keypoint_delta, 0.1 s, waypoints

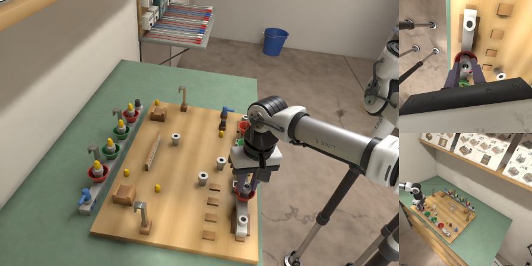R 168 554 468, 0 100 0, -98 0 -19, 25. Base. Camera 652, 6 64 77, 100 -9 0

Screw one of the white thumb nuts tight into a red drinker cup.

R500501500491499481508499520 B499500500
